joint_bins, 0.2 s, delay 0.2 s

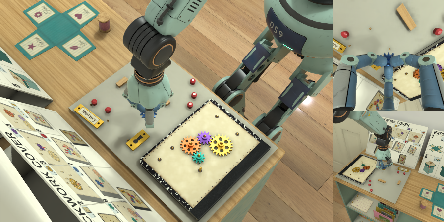R joints -3 37 86 -2 48 -112, 548 29 860, 1 -1 -100, -44 90 -1, 8, tips 0 -12 132, 10 6 132, -11 7 132. Torso joints 240. Camera 839 442 1713, -33 -39 -86, -80 60 3

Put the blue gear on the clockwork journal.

111 130 126 125 129 134 0 128 128 128 128 128 128 128 128 128 128
